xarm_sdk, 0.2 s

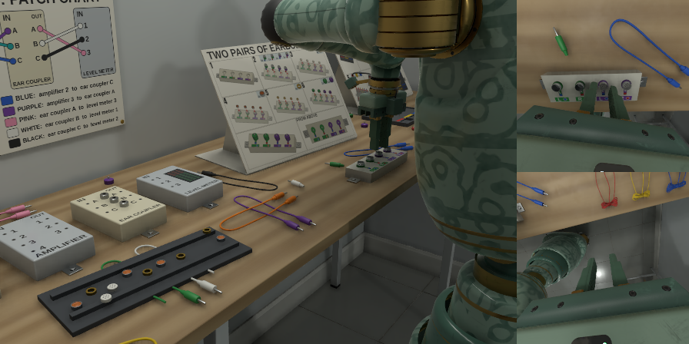R 308 -415 193, 1 1 -100, 26 -97 -1, 25. L 377 -63 54, 0 1 -100, 0 -100 -1, 22. Base. Camera -366 832 405, 76 -55 -35, -59 -81 0
right.set_servo_cartesian([308.1, -414.7, 192.7, -179.4, -0.6, 15.0])
right.set_gripper_position(190)
left.set_servo_cartesian([376.7, -63.1, 53.7, -179.5, 0.1, 0.0])
left.set_gripper_position(172)
base.move(0.0, 0.0, 0.0)

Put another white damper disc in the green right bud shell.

right.set_servo_cartesian([307.9, -414.4, 193.0, -179.4, -0.6, 15.0])
left.set_servo_cartesian([375.5, -43.6, 79.2, -179.5, 0.2, 1.0])
base.move(0.0, 0.1, 0.0)
